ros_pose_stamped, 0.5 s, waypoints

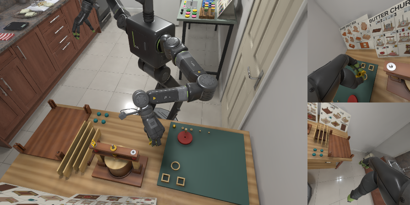R 271 -317 437, 0 0 -100, 100 0 0, 96, tips 15 -12 123, 21 106 124, 4 106 125, -13 107 122, -28 104 102. L 416 495 258, 0 0 -100, -16 -99 0, 11, tips 17 -33 124, 23 -59 125, 6 -59 125, -10 -43 56, -22 -42 51. Base. Camera 696 861 1042, -42 -52 -74, -74 67 -4
right_pose: {position: {x: 0.2714, y: -0.3170, z: 0.4371}, orientation: {x: -0.707, y: -0.707, z: 0.000, w: 0.000}}
right_gripper: {position: 0.0960}
right_thumb: {thumb_x: 0.0149, thumb_y: -0.0120, thumb_z: 0.1231}
right_index: {index_x: 0.0211, index_y: 0.1056, index_z: 0.1242}
right_middle: {middle_x: 0.0040, middle_y: 0.1063, middle_z: 0.1253}
right_ring: {ring_x: -0.0125, ring_y: 0.1067, ring_z: 0.1216}
right_little: {little_x: -0.0282, little_y: 0.1044, little_z: 0.1022}
left_pose: {position: {x: 0.4163, y: 0.4953, z: 0.2577}, orientation: {x: 0.997, y: -0.079, z: -0.001, w: 0.001}}
left_gripper: {position: 0.0112}
left_thumb: {thumb_x: 0.0167, thumb_y: -0.0327, thumb_z: 0.1239}
left_index: {index_x: 0.0235, index_y: -0.0588, index_z: 0.1253}
left_middle: {middle_x: 0.0058, middle_y: -0.0592, middle_z: 0.1248}
left_ring: {ring_x: -0.0099, ring_y: -0.0429, ring_z: 0.0561}
left_little: {little_x: -0.0219, little_y: -0.0416, little_z: 0.0507}
base: {forward: 0.0000, left: 0.0000, turn_left: 0.000}

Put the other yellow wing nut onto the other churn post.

right_pose: {position: {x: 0.2719, y: -0.3175, z: 0.4370}, orientation: {x: -0.707, y: -0.707, z: 0.000, w: 0.001}}
left_pose: {position: {x: 0.5061, y: 0.4616, z: 0.2767}, orientation: {x: 0.987, y: -0.158, z: 0.004, w: -0.002}}
left_gripper: {position: 0.0000}
left_thumb: {thumb_x: 0.0173, thumb_y: -0.0485, thumb_z: 0.1191}
left_index: {index_x: 0.0225, index_y: -0.0528, index_z: 0.1233}
left_middle: {middle_x: 0.0060, middle_y: -0.0524, middle_z: 0.1218}
left_ring: {ring_x: -0.0100, ring_y: -0.0431, ring_z: 0.0561}
left_little: {little_x: -0.0216, little_y: -0.0416, little_z: 0.0506}
base: {forward: -0.0001, left: 0.0001, turn_left: 0.000}
